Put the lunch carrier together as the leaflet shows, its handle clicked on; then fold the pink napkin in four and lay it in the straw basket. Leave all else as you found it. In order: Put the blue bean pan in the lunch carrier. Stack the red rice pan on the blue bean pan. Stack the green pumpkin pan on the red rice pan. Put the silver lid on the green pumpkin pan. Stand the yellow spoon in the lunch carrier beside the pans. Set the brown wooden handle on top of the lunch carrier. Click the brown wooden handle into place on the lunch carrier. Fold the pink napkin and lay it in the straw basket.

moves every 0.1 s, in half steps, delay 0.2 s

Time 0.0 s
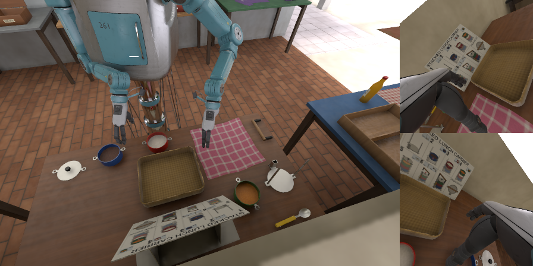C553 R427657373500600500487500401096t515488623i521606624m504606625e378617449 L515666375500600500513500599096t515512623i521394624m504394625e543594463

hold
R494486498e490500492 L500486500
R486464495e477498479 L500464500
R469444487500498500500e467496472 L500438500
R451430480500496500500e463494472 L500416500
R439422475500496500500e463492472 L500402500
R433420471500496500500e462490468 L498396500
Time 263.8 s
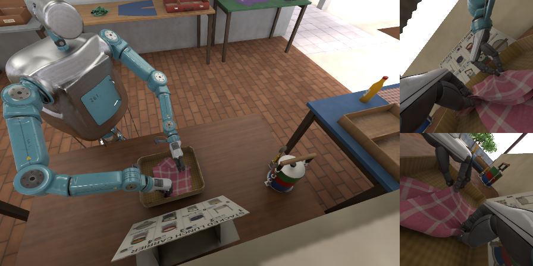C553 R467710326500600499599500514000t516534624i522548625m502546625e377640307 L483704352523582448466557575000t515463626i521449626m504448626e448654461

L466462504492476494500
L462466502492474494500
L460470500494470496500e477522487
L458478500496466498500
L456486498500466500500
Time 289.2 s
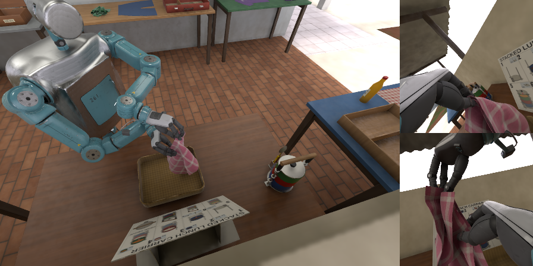C553 R479667352582534454471456415000t516536625i521550625m508548626e385676361 L487640353556582486421558520000t515462626i521449626m504449625e450618438

hold
hold
hold
hold
hold
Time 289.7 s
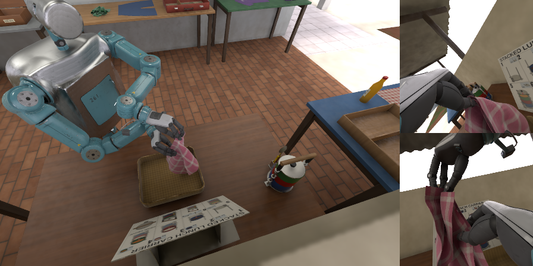C553 R479667352582534454471456415000t516536625i521550625m508548626e385676361 L487640353556582486421558520000t515462626i521449626m504449625e450618438

hold
hold
hold
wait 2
R496496498496494504500 L498500506500502502500
R494492496490486506500 L497502514500504502500
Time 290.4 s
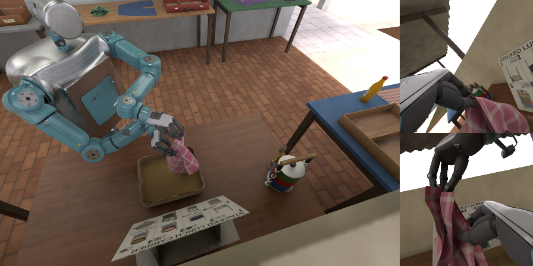C553 R479667352582534454471456415000t516535625i521550625m508548626e385676361 L487640353556582486421558520000t515462626i521449626m504449625e450618438

R490490494485480511500 L497502520500506500500
R488488495481474513500e467502442 L497502522500508500500
R486488495479472515500e465498434 L495504522500510500500
R484486495479472515500e465494434 L493504522500508500500
R486484493481470515500 L493504522500508500500
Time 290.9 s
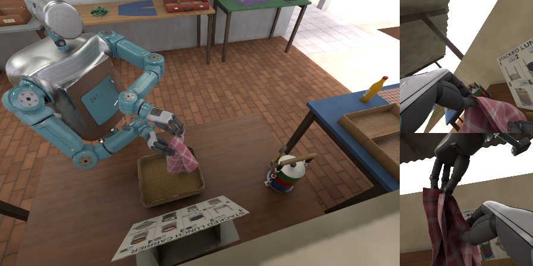C553 R477665351586537464489444418000t516535625i521550625m508548626e380677352 L486641358555582483422557524000t515462626i521449626m504449625e453619443

R486484493481470515500 L493504522500508500500
R486486495479470515500 L491508522502508500500
R486486495479470513500 L487508521502508500500
R486484495479470511500 L487508519500508502500
R484484493479470511500 L487510517500508502500
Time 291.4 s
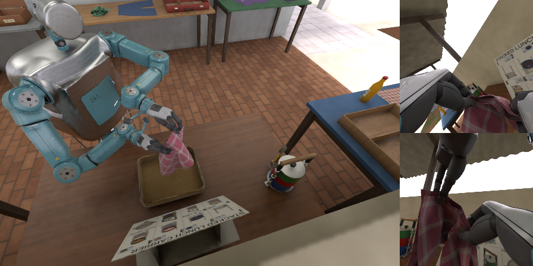C553 R473661350588544480519430431000t516535625i521550625m508548626e370674335 L483642363553582479424557530000t515462626i521449626m504449625e458621452

R484486495478470509500e465452434 L485512515500508500500e507500522
R484486495478468507500e465448436 L483510513500508500500
R484486495478468507500e463446440 L483510513500506500500
R482486495478468505500e463444446 L483512511500506500500
R482486495478468505500 L483512511500506500500
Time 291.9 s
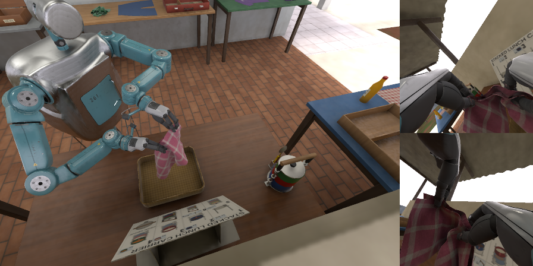C553 R469657349587549495542421455000t516536625i521550625m508548626e361663318 L479645367551582475426557536000t515462626i521449626m504449625e460622458

R484486495478468505500 L483512511500506502500
R484484495478468505500 L483512511500508500500
R484484495478468505500 L483512511500508500500
R486484495480470505500 L485510511500506500500
R486486495480472505500 L485510511500506500500
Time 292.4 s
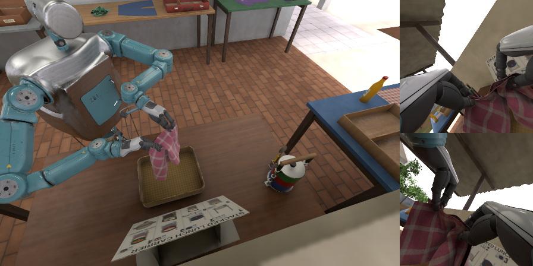C553 R464654349584553510554417487000t516536625i521550625m508548626e352648305 L474648370550582472429557540000t515462626i521449626m504449625e461624462

R490490496484476505500 L486508509
R492492498490484504500 L490508506502504500500
R496496498494492502500
R498498500498496500500
hold
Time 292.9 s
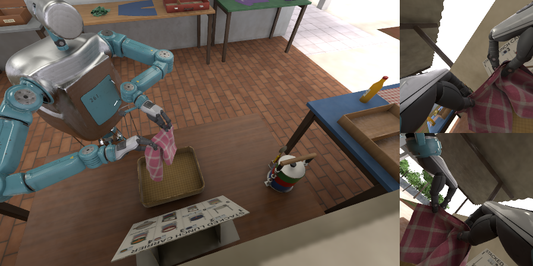C553 R461651348579559519558419510000t517535625i521550625m508548626e347637300 L471650372549582470431557544000t515462625i521449626m504449625e462626464

R500500498
hold
hold
hold
Lm500509495
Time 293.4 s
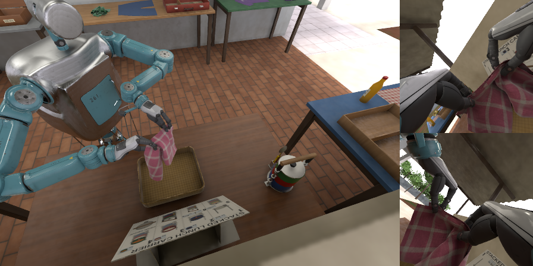C553 R461651348579559520558419511000t517536625i521550625m508548626e346637300 L471650372548582470431557544000t515462626i521449626m504449625e462626465

Lt502481492i499510495m500501498
Lt501503498i500490500m500486500
Lt500519499i500478501m501482500
Lt500523500i499475500m500478500
Lt500518500m500486500
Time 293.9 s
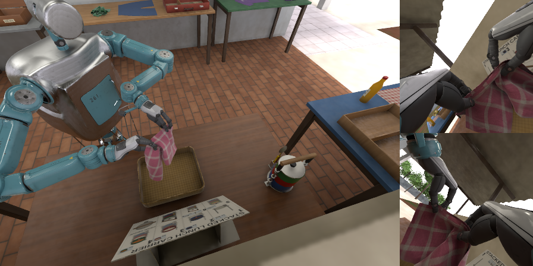C553 R461651348579559519558419511000t517536625i521550625m508548626e346637300 L471650372548582470431557544004t515462624i521445625m504441625e462626465

Lt500507500i500493499
hold
hold
Li500501500
hold
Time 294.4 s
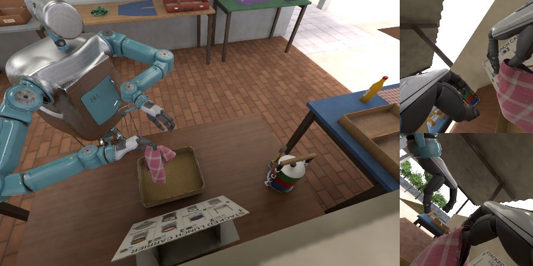C553 R461651348579559520558419511000t517536625i521550625m508548626e346637300 L471650372548582470431557544045t515483624i521423626m504423625e462626465

hold
L498498502
R500500500498498500500 L491488512500506502500
R500500500498496500500 L483478523500512502500
R498498500498494500500 L487478529502518504500e514478545
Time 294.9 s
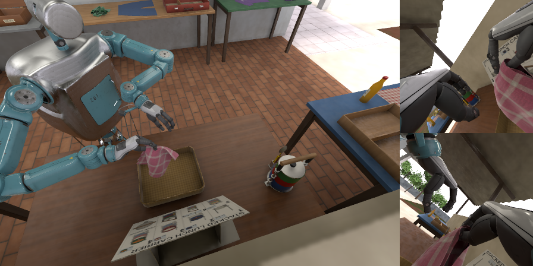C553 R461651348579559520558419511000t517536625i521550625m508548626e346637300 L470650373548582470431557544045t515483625i521424626m504423625e462626465

R498498500498494502500 L497486524504522504500
R498498500498494502500 L520508509506528508500
R498498500498492500500 L542530496510534509500
R498500500498492500500 L554540491513534511500
L554540489510532509500
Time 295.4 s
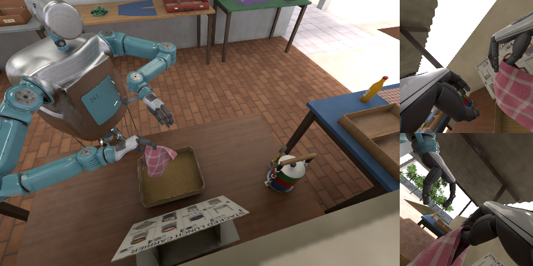C553 R460651348577560523558420515000t517536625i521550625m508548626e346636300 L471648377537586464439552560045t515483625i521424626m504423625e465622476

R500500500498498500500 L544530492506526508500e503482520
L530522495504520506500e502482510
L514510497e500492504
hold
L500500500
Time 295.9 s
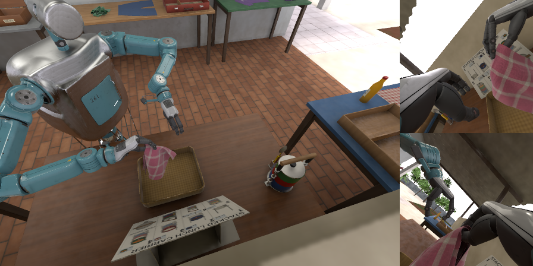C553 R460651348576560524557420518000t517536625i521550625m508548626e346636300 L481657375523590464452543577045t515483625i521424626m504423625e465619484

hold
hold
hold
hold
hold
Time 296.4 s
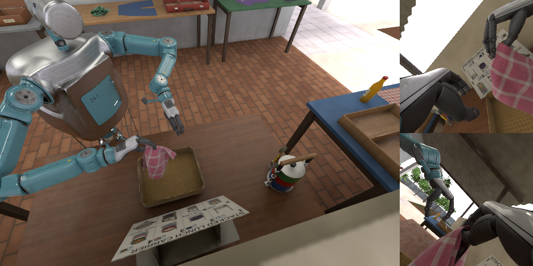C553 R460651348576560524557420518000t517536625i521550625m508548626e346636300 L481657375522590464452543577045t515483625i521424626m504423625e465619484

hold
hold
hold
hold
hold
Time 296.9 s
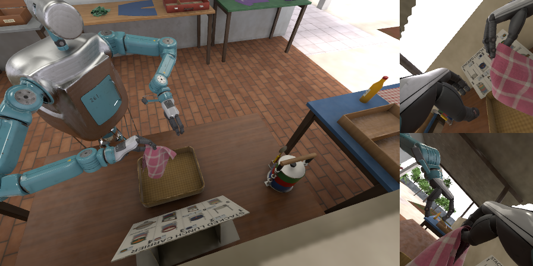C553 R460651348576560524557420518000t517536625i521550625m508548626e346636300 L481657375522590464452543577045t515483625i521424626m504423625e465619484

hold
hold
hold
hold
hold
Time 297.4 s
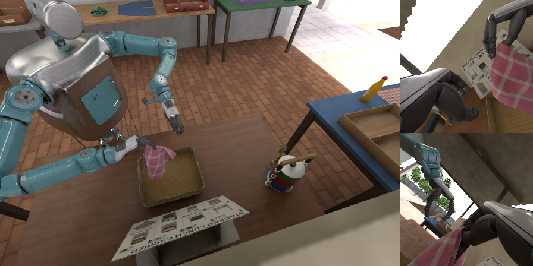C553 R460651348576560524557420518000t517536625i521550625m508548626e346636300 L481657375522590464452543577045t515483625i521424626m504423625e465619484

R500500500496494496500 L502502500502502502500t500502500i500498500m500498500
R498500502490490492500 L506504500504504502500t500505500i500494500m500494500
R498500502483484489500 L508506498504506502500t500505500
R498500502479480485500 L510506498506508502500
R496504500477480483500 L512508497506508504500
R496506498477480483500e498578544 L512510497506508504500
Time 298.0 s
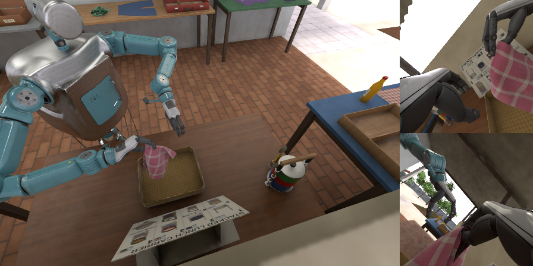C553 R460650349578558525551419528000t517536625i521550625m508548626e345640302 L482658375520591465454541579053t515487625i521419626m504419625e465618484

R498504498477478483500 L512510497506508504500
R498502498477478481500 L512508497506508504500
R496500500477478481500 L510506498506508504500
R496502502479480485500 L508504500506506502500
R498500502483486489500 L508504500504504502500
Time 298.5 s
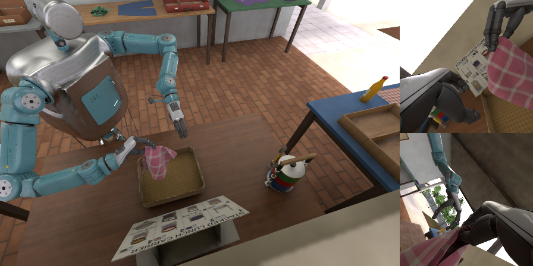C553 R459651348581551529530421553000t517536625i521550625m508548626e345658312 L485660374515594469459534584055t515488625i521418626m504418625e466614482

R500500500488490491500 L506504498502504502500
R500500500
L500500500
hold
hold
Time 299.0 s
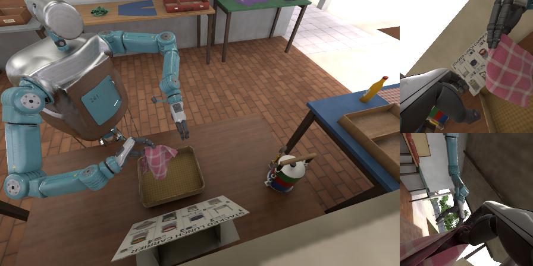C553 R459651349582547533515427566000t517536625i521550625m508548626e348660314 L487661374512595472462531587055t515488625i521418626m504418625e466611481

hold
hold
hold
hold
hold
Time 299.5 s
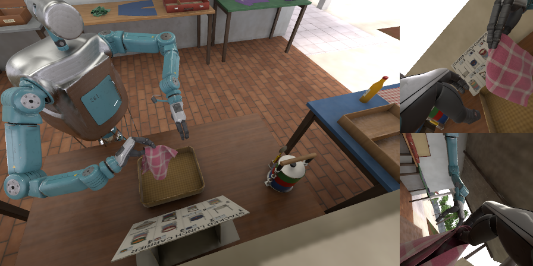C553 R459651349582547533516427566000t517536625i521550625m508548626e348660314 L487661374512595472462531587055t515488625i521418626m504418625e466611481

hold
hold
hold
hold
hold
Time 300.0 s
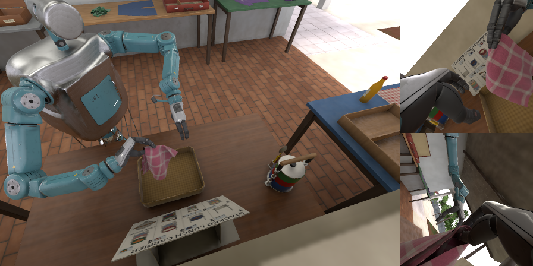C553 R459651349582547533516427566000t517536625i521550625m508548626e348660314 L487661374512595472462531587055t515488625i521418626m504418625e466611481

hold
hold
hold
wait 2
R498502500498496496500 L500500496500502508500t500502500i500498500m500498500
R496504502494490490500 L498496494501506516500t500506500i500494500m500495500
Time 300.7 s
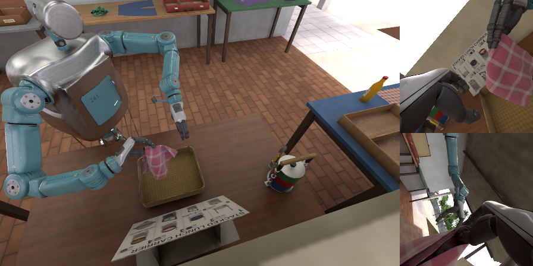C553 R459651349582547533516427566000t517536625i521550625m508548626e348660314 L487661374512595472462531587055t515488625i521418626m504418625e466611481

R496508504491486484500 L498492490501508524500i500495500
R494510504489484483500 L499490486501510528500
R494510506489482481500 L497490484500512532500
R494508506489482479500 L495490484500512534500
R494510506487480479500 L495490484500512536500
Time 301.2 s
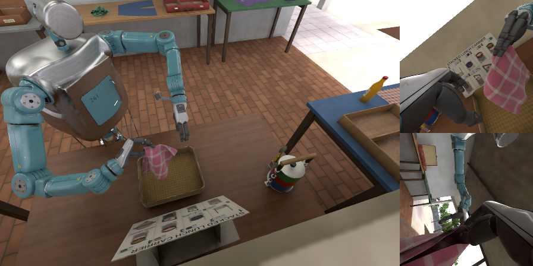C553 R458653350583540538500430572000t517536625i521550625m508548626e351663317 L485659372493596472462523590066t515494625i521413626m504413625e465609477

R492510506487480479500 L495490484500512534500
R494510504489482481500 L495492484500512532500
R496508504491484482500 L495492484499512530500
R496506504491488484500 L495494488501510524500
R496504504494492490500 L496496492501506518500
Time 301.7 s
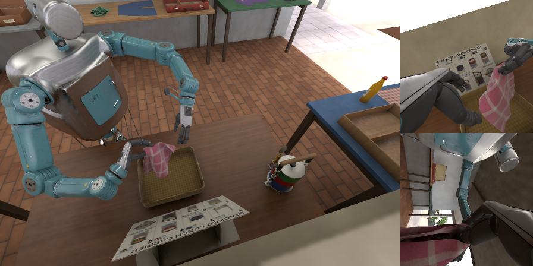C553 R456655352583528549474441576000t517536625i521550625m508548626e356666320 L483657368461588475467512594066t515494625i521413626m504413625e464617468

R498502502496496496500 L498498496
hold
L500500500500500500500
hold
hold
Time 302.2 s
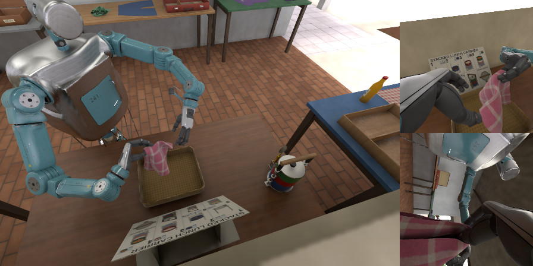C553 R455655353582525552467446577000t516536625i521550625m508548626e359666320 L482656366450584477470509595066t515494625i521413626m504413625e462619461

hold
hold
hold
hold
hold
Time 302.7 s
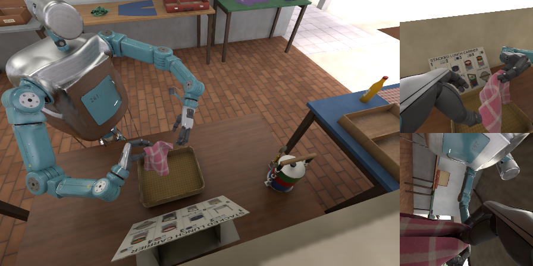C553 R455655352582525552467446577000t516536625i521550625m508548626e359666320 L482656366450583477470508595066t515494625i521413626m504413625e462619461

hold
hold
hold
hold
hold
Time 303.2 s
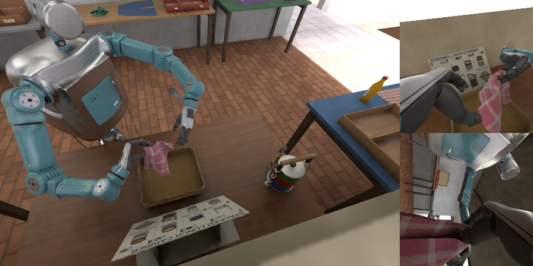C553 R455655352582525552467446577000t516536625i521550625m508548626e359666320 L482656366450583477470508595066t515494625i521413626m504413625e462619461

R498500500 Lt500499500m500501500
R494496506 L494500500506506498500t500495500i500504500m500505500
R489492513 L486500501512512495500
R485490517 L476500501516518493500t500499500i499500500m501500500
R483488517 L470500503522522493500t500493500i500504500m500502500
R483488517502498498500 L468500502524524493500t500499500i500502500m500501500
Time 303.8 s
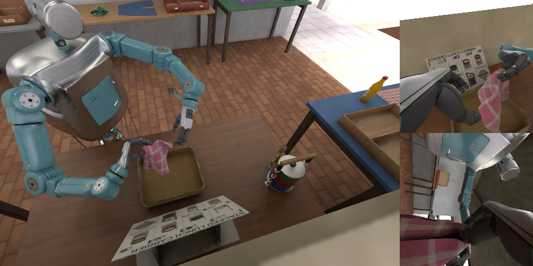C553 R454655354581525552467446577000t516536625i521550625m508548626e357666320 L481656367451585482474505596059t515490625i521416626m504416625e461618459

R485488517 L466500500526526491500t501493500i500505500m500504500
R485490517 L466502502526526491500t500502500i500499500m500501500
R485490517 L466502504526526491500i500499500
R485488517 L466500504524524493500m500499500
R483490517 L468500502522522493500
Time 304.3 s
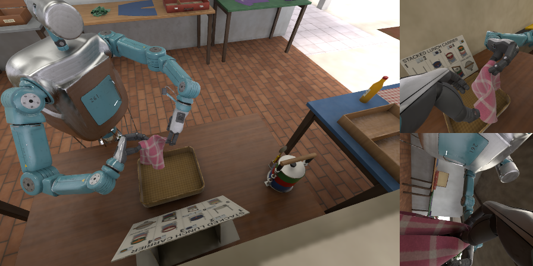C553 R450652358581524553466445577000t516536625i521550625m508548626e353667320 L472656368456589511495485599051t515485625i521419626m504419625e456612446

R485490517 L476500501518518493500
R487490515e490504504 L482500501512512495500
R492494508 L490502502508506498500
R498498504
L500500500
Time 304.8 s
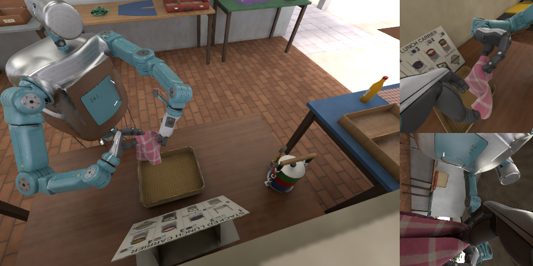C553 R446649363581524553466446577000t516536625i521550625m508548626e350667320 L466656370466588534511468594056t515489625i521418626m504418625e446609433

hold
hold
hold
hold
hold
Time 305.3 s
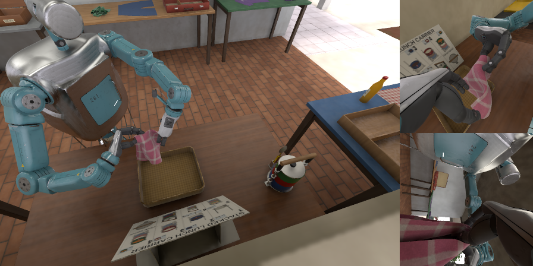C553 R446649363581524553466445577000t516536625i521550625m508548626e349667320 L465656370466587535512467594056t515489625i521418626m504418625e445609432

hold
hold
hold
hold
hold
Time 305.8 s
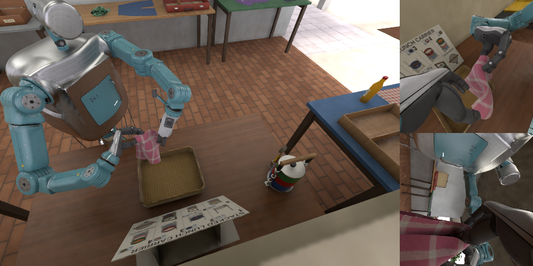C553 R446649363581524553466445577000t516536625i521550625m508548626e349667320 L465656370466587535512467594056t515489625i521418626m504418625e445609432

hold
hold
hold
hold
hold
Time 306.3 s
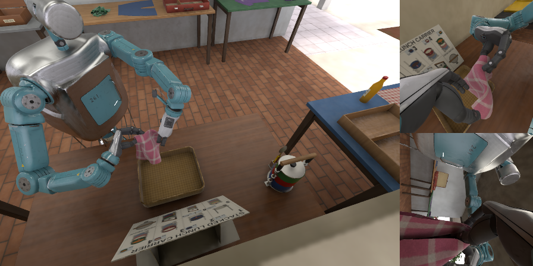C553 R446649363581524553466445577000t516536625i521550625m508548626e349667320 L465656370466587535512467594056t515489625i521418626m504418625e445609432

hold
hold
hold
hold
hold
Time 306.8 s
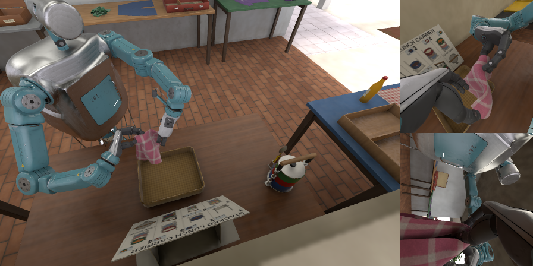C553 R446649363581524553466445577000t516536625i521550625m508548626e349667320 L465656370466587535512467594056t515489625i521418626m504418625e445609432

hold
hold
hold
hold
hold
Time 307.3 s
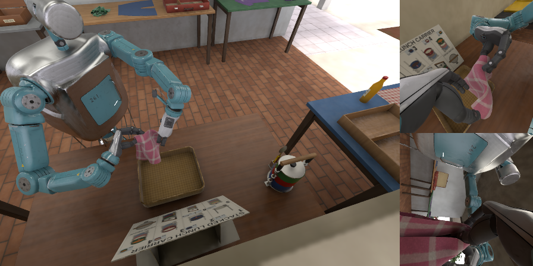C553 R446649363581524553466445577000t516536625i521550625m508548626e349667320 L465656370466587535512467594056t515489625i521418626m504418625e445609432

hold
hold
hold
L498508502500502500500t500496500i500503500m500503500
L494516506i500502500m500501500
L492522508t501488498i500507499m500504499
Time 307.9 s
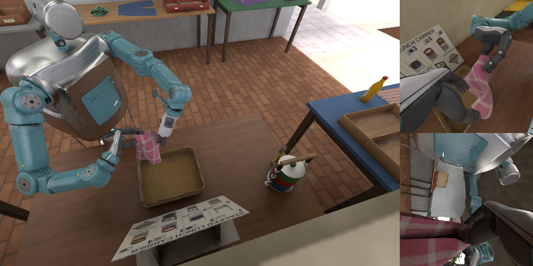C553 R446649363581524553466445577000t516536625i521550625m508548626e349667320 L465656370466587535512467594056t515489625i521418626m504418625e445609432

L492522508t500499500i500501500m500501500
L492520506t500491499i500507499m500505499e515502515
L492518506t500504500i500499500m500500501e513502515
L492518508502502500500t500504500e511506513
L492518506e508508510
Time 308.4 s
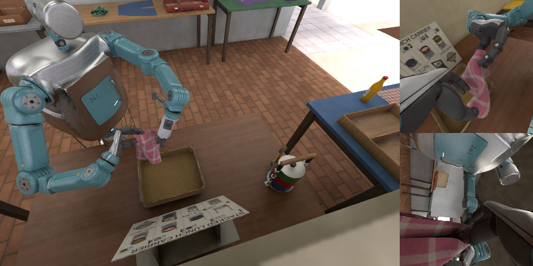C553 R446649363581524553466445577000t516536625i521550625m508548626e349667320 L463662372467587536513467593043t515481624i521423625m504422625e450611438

L496512504
hold
L500500500
hold
hold
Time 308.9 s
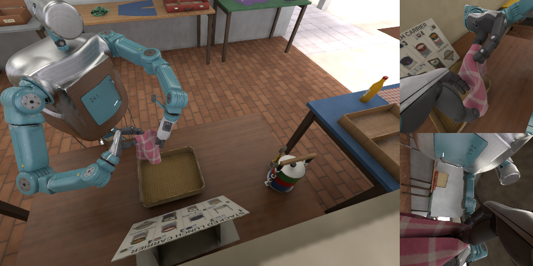C553 R446649363581524553466445577000t516536625i521550625m508548626e349667320 L462665373467587537514466593048t515485624i521422625m504421626e452612441

hold
hold
hold
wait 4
L500500504
L500498506
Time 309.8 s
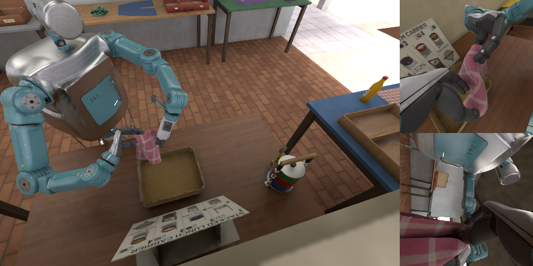C553 R446649363581524553466445577000t516536625i521550625m508548626e349667320 L462665373467587537514466593048t515485624i521422625m504421626e452612441

hold
hold
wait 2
Lt500495500i500505500m500506499
hold
Lt500495500m500506499
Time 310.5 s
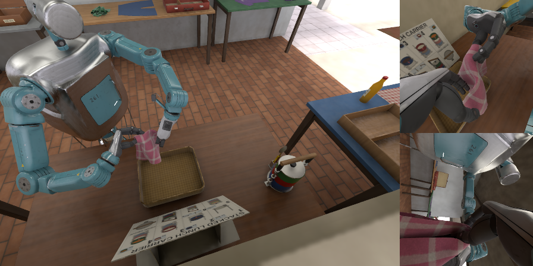C553 R446649363581524553466445577000t516536625i521550625m508548626e349667320 L462665374467587537514466593048t515485624i521422625m504422626e453612442

Lt500496500i500504500m500505500
Lt500497500i500504500
Lt500497500i500504500m500504500
Lt500497500i500504500m500504500
Lt500496500i500504500m500504500
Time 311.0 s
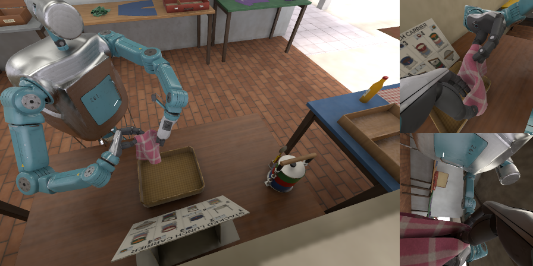C553 R446649363581524553466445577000t516536625i521550625m508548626e349667320 L462665374467587537514466593033t515478624i521430625m504430625e453612442

Lt500496500i500504500m500504500
Lt500496500i500504500m500504500
Lt500496500i500504500m500504500
Lt500496500i500504500m500504500
Lt499496500i500504500m500504500
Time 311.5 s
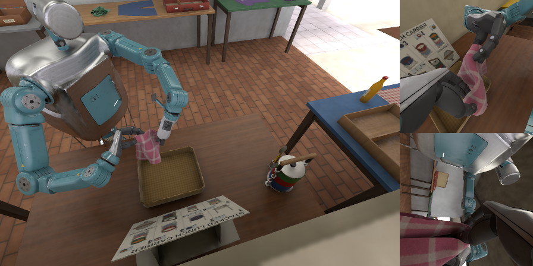C553 R446649363581524553466445577000t516536625i521550625m508548626e349667320 L462665374467587537514466593021t516473624i521436625m504437625e453612442

Lt499496500i500504500m500504500
Lt500496500i500504500m500505500
Lt500496500i500505500m500505500
Lt500496500i500505500m500505500
Lt500496500i500505500m500505500
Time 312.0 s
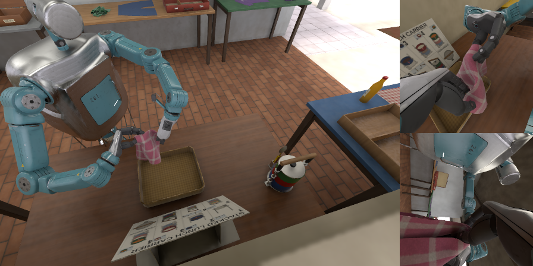C553 R446649363581524553466445577000t516536625i521550625m508548626e349667320 L462665374467587537514466593009t515467624i521442625m504443625e453612442

Lt500496500i500505500m500505500
Lt500495500i500505500m500505500
Lt500494500i500506499m500505500
Li500506498
Lt501486495i499510496m500506497
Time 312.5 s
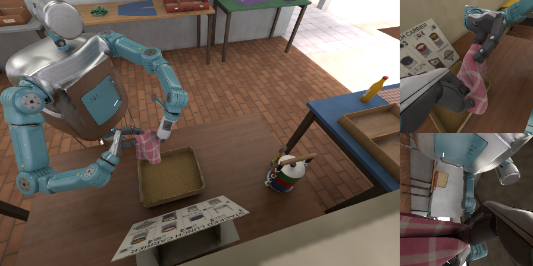C553 R446649363581524553466445577000t517536625i521550625m508548626e349667320 L462665374467587537514466593001t515464625i521448626m504449626e453612442

Lt502475491i498516494m501510495
Lt503468486i497520491m501512493
hold
hold
Li497519491
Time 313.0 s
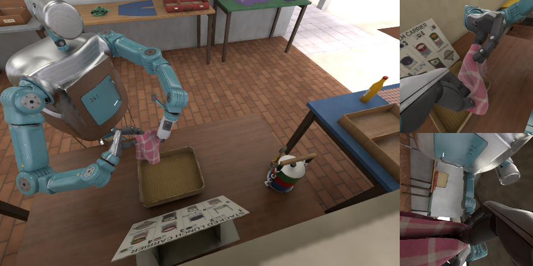C553 R446649363581524553466445577000t517536625i521550625m508548626e349667320 L462665374467587537514466593000t515465626i522450625m503450627e453612442

Lt503467486m503512494
hold
hold
hold
hold
